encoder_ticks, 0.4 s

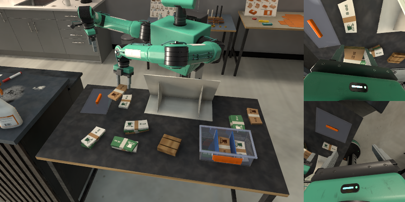R joints 106 78 -76 119 -72 114 -112, 423 -418 324, 0 -1 -100, -39 -92 1, 110. L joints 110 3 -102 103 96 -79 111, 473 -103 180, 19 5 -98, -21 98 1, 63. Torso joints 666. Base. Camera 1127 690 893, -58 -51 -64, -64 77 -2
3250,2934,1186,3398,1224,3348,772,110,3296,2077,882,3220,3145,1147,3307,63,666,0,0,2048

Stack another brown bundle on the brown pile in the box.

3250,2934,1186,3398,1224,3348,772,110,3332,2266,922,3313,3190,1112,3068,57,666,0,0,2048
